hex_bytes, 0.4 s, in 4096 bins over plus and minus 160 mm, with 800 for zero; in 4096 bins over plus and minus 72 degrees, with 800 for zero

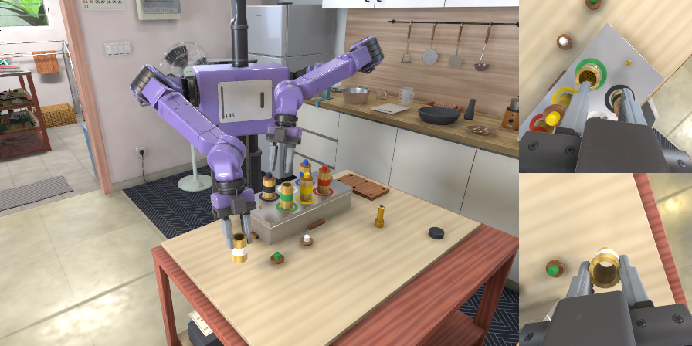R -55 507 712, 11 96 -24, -91 0 -42, 36. L 58 424 959, -11 95 -30, -94 0 35, 39. Base. Camera 634, 0 42 91, 100 1 0

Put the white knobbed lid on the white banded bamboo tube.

5D14A5533838803728BA19A04C7A9B7F772C82095F800800800
